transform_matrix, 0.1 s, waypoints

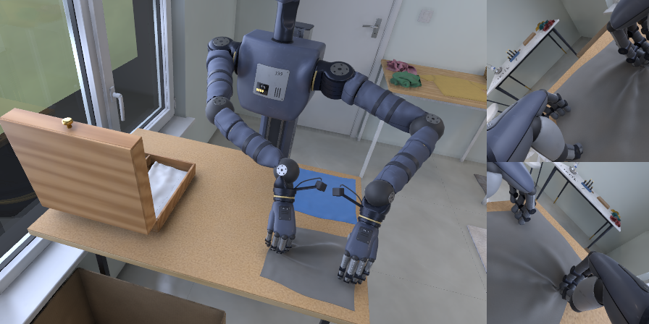R 588 244 835, 4 1 -100, 93 36 4, 0, tips 15 42 122, 21 50 125, 4 49 124, -13 47 122, -27 49 109. L 567 421 835, 1 0 -100, -100 5 -1, 59, tips 15 -10 124, 21 -84 125, 4 -84 125, -12 -85 122, -27 -87 109. Base. Camera 1233 323 1569, -77 -27 -58, -39 91 9
right matrix: -0.355 0.934 0.037 0.588 0.935 0.355 0.014 0.244 0.000 0.040 -0.999 0.835; gripper: 0.000; thumb: 0.015 0.042 0.122; index: 0.021 0.050 0.125; middle: 0.004 0.049 0.124; ring: -0.013 0.047 0.122; little: -0.027 0.049 0.109
left matrix: -0.052 -0.999 0.011 0.567 -0.999 0.052 0.003 0.421 -0.003 -0.011 -1.000 0.835; gripper: 0.059; thumb: 0.015 -0.010 0.124; index: 0.021 -0.084 0.125; middle: 0.004 -0.084 0.125; ring: -0.012 -0.085 0.122; little: -0.027 -0.087 0.109
base: 0.000 0.000 0.000

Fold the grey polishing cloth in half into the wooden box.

right matrix: -0.363 0.931 0.025 0.588 0.932 0.363 0.005 0.245 -0.004 0.025 -1.000 0.834; thumb: 0.017 0.050 0.119; index: 0.021 0.044 0.122
left matrix: -0.053 -0.999 0.012 0.566 -0.999 0.053 0.002 0.421 -0.003 -0.012 -1.000 0.832; gripper: 0.061; thumb: 0.016 -0.009 0.125; index: 0.021 -0.083 0.125; middle: 0.004 -0.085 0.125; ring: -0.012 -0.081 0.122; little: -0.027 -0.083 0.109
